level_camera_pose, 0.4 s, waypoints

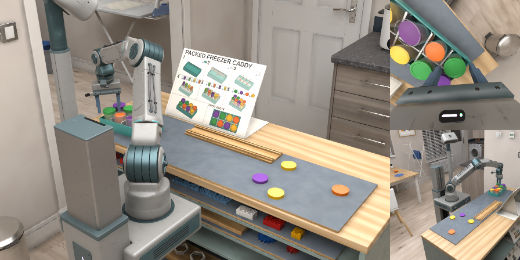R -372 820 1867, 1 100 -1, -98 1 -18, 68. Base. Camera 910, -1 44 90, 100 2 0
R407705717501600499402501482068 B500500500

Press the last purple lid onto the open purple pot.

R413698713
